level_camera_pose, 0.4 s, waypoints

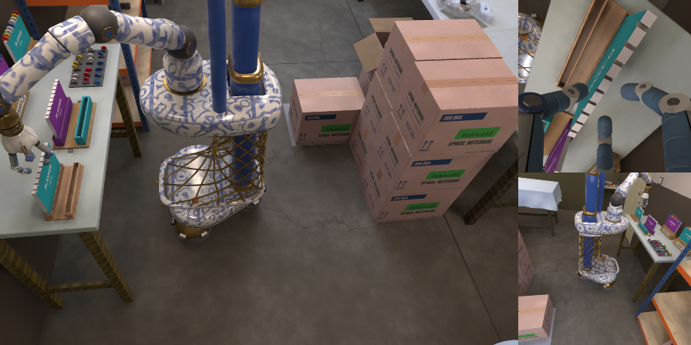R -621 983 735, 0 100 1, -99 0 -13, 42, tips 0 -29 147, 25 15 147, -25 15 146. Base. Camera 1915, 4 80 59, 100 -6 0
R345746434500600501401500487042t500500500i500500500m500500500 B500500500

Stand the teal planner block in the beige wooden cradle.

R345757434500600501401500487042t500499500
